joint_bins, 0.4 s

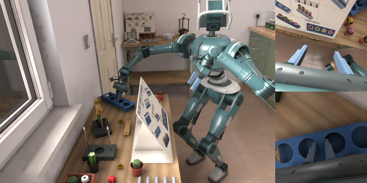R joints 82 43 -95 75 73 -54 -151, 640 -266 795, 46 7 -89, 18 -98 1, 19. L joints 62 59 -33 127 -96 97 23, 420 215 1005, 41 -29 -86, -58 -82 0, 75. Torso joints 304. Base. Camera 1224 983 1475, -47 -78 -41, -84 54 -6

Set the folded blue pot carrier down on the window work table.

125 127 128 126 126 131 128 78 128 128 128 128 128 128 128 174 128 128 128 128
